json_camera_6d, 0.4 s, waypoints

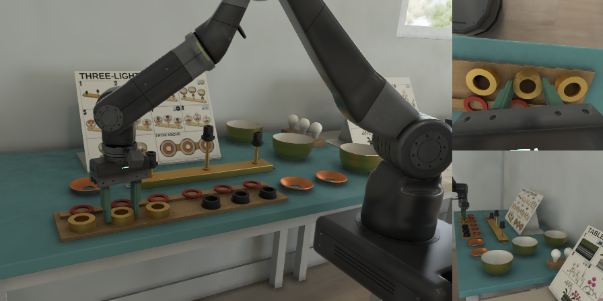R -220 129 867, -5 96 29, -78 14 -60, 51. Base. Camera 416, 6 -96 -29
{"arm": {"position": [-0.220, 0.129, 0.867], "rotation": [0.619, 0.257, -0.742, -0.784, 0.141, -0.605], "gripper": 0.051}, "base": [0.000, 0.000, 0.000]}

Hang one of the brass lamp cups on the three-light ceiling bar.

{"arm": {"position": [-0.216, 0.073, 0.895], "rotation": [0.620, 0.260, -0.740, -0.783, 0.136, -0.608], "gripper": 0.047}, "base": [0.000, 0.000, -0.001]}
